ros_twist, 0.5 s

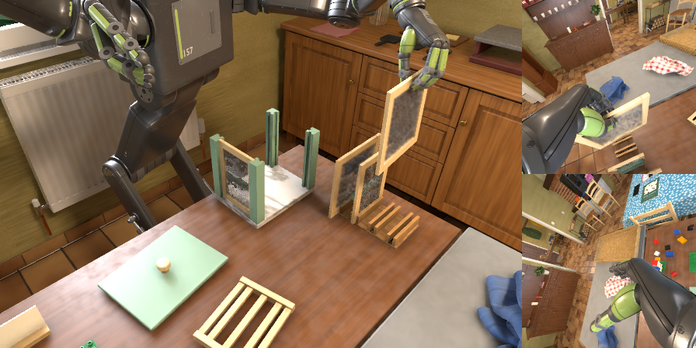R 462 -431 594, 96 14 -22, 3 -90 -44, 96, tips 15 -12 123, 21 106 124, 4 106 125, -13 107 122, -28 104 102. L 615 22 392, -2 -33 -94, -97 23 -6, 2, tips 17 -40 124, 22 -58 123, 4 -57 123, -13 -58 122, -27 -60 109. Base. Camera 781 -734 720, -45 66 -60, 83 56 -1

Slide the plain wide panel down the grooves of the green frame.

right_twist: {linear: {x: 0.000, y: 0.000, z: 0.000}, angular: {x: 0.00, y: 0.00, z: 0.00}}
right_gripper: {position: 0.096}
right_thumb: {thumb_x: 0.000, thumb_y: 0.000, thumb_z: 0.000}
right_index: {index_x: 0.000, index_y: 0.000, index_z: 0.000}
right_middle: {middle_x: 0.000, middle_y: 0.000, middle_z: 0.000}
right_ring: {ring_x: 0.000, ring_y: 0.000, ring_z: 0.000}
right_little: {little_x: 0.000, little_y: 0.000, little_z: 0.000}
left_twist: {linear: {x: -0.223, y: -0.056, z: 0.002}, angular: {x: 0.05, y: 0.04, z: -0.06}}
left_gripper: {position: 0.000}
left_thumb: {thumb_x: 0.000, thumb_y: 0.000, thumb_z: 0.000}
left_index: {index_x: 0.000, index_y: 0.000, index_z: 0.000}
left_middle: {middle_x: 0.000, middle_y: 0.000, middle_z: 0.000}
left_ring: {ring_x: 0.000, ring_y: 0.000, ring_z: 0.000}
left_little: {little_x: 0.000, little_y: 0.000, little_z: 0.000}
cmd_vel: {linear: {x: 0.000, y: 0.000}, angular: {z: 0.000}}
